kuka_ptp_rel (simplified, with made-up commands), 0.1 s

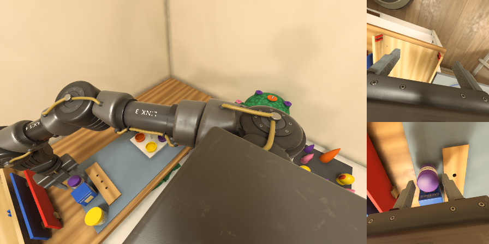R joints 89 -15 -117 49 -69 17 -23, 585 30 874, 0 0 -100, -1 -100 0, 56. L joints -8 123 4 132 -64 20 140, 334 476 1081, 0 0 -100, 0 100 0, 110. Torso joints 763. Base. Head -54 48. Camera 97 -64 1457, 39 -55 -74, -81 -58 0

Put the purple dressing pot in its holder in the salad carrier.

R: PTP_REL {A1 -0.07, A2 -0.03, A3 -0.01, A4 0.01, A5 0.04, A6 -0.06, A7 0.05}
L: PTP_REL {A1 -0.05, A2 0.00, A3 0.01, A4 -0.05, A5 0.01, A6 0.00, A7 -0.03}
